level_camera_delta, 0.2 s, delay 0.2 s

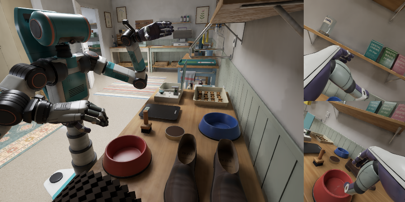R -193 269 443, 44 84 31, 86 -49 12, 56, tips 15 10 122, 21 81 123, 4 82 123, -12 83 120, -28 85 105. L 35 -3 772, 38 16 -91, -87 41 -29, 93, tips 15 10 122, 21 -103 119, 4 -105 123, -13 -106 119, -28 -101 98. Camera 1306, -2 40 92, 100 4 0

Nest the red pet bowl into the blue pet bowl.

R491549504477486506491t500506499i500496500m500496500r500497500l500497501 L498500501500500500500
